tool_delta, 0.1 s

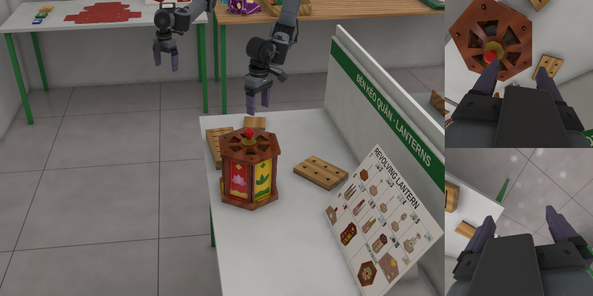R -259 812 1960, 0 100 0, -78 0 63, 94. L 110 763 1458, 0 100 0, 67 0 74, 70. Base. Camera 1080, -1 54 84, 100 2 0

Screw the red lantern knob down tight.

R500500500 L503513495500500483500 B500500500
